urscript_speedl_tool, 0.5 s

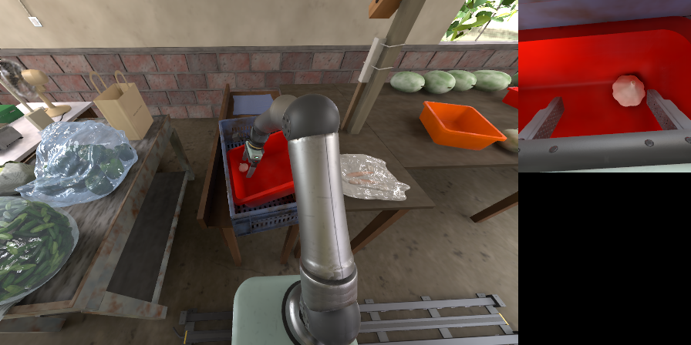R -58 572 562, -33 94 -8, -23 0 97, 106. Base. Camera 651, 0 74 68, 100 0 0

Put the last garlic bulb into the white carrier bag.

speedl(in_tool([0.000, 0.000, 0.026, 0.00, 0.00, 0.00]), a=5)
rq_move(10)
set_base([0.000, 0.000, 0.000])
